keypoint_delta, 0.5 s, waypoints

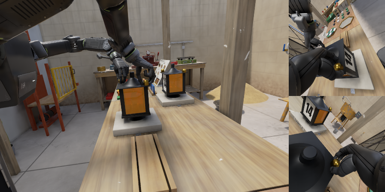R -3 118 626, 0 100 0, 95 1 33, 21, tips 13 23 104, 20 56 105, 5 56 105, -8 33 50, -18 33 45. L -131 118 728, 0 100 1, -55 -1 84, 20, tips 14 -23 104, 20 -55 106, 5 -56 106, -8 -34 51, -18 -33 46. Base. Camera 339, -2 28 96, 100 8 0

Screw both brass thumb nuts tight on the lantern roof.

R499500499532500467471500535t499497499i500504500m500504500r500500503l500500503 L500500500472499462529499536t499503500i499496500m500496500r500500503l500500503 B500500500
